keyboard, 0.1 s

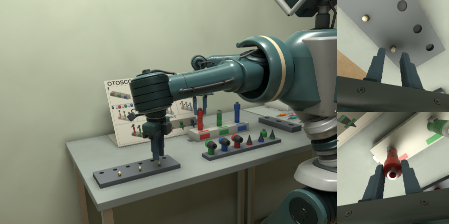R 120 325 1270, 0 100 1, 100 -1 8, 28. L -53 389 963, 0 100 1, 43 -1 90, 26. Base. Camera 1248, -1 24 97, 100 5 0

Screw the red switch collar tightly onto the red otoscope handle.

R> e12 x7
